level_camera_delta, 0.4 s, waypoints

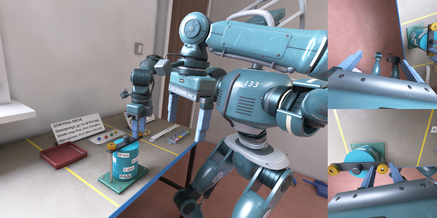R -68 280 605, 1 100 1, 37 -1 93, 40. L 64 148 383, 0 100 0, -46 0 89, 110. Base. Camera 439, 3 28 96, 100 -10 0

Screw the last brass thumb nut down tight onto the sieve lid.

R500500500499397500500 L500500500
